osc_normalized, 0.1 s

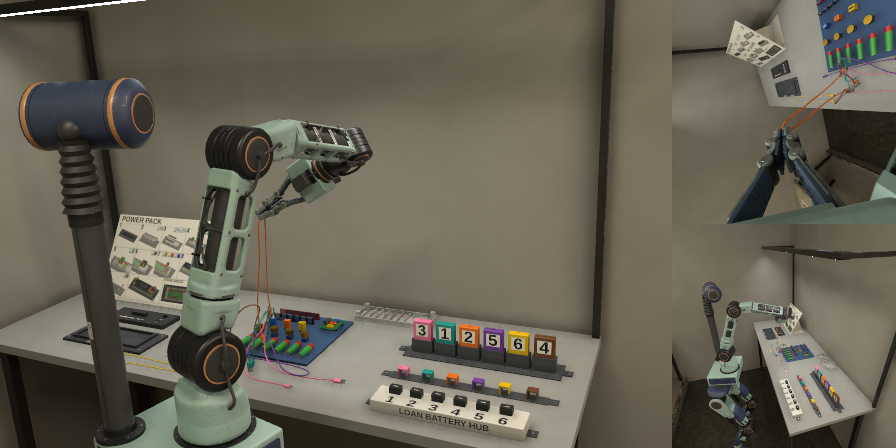R 424 236 1280, -24 80 -54, 12 -53 -84, 1. Base. Camera -633 -887 1644, 73 63 -26, 64 -77 -6

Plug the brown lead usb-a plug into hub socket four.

[0.009, -0.069, -0.051, -0.051, -0.016, -0.009, 1.00, 0.000, 0.000, 0.000]
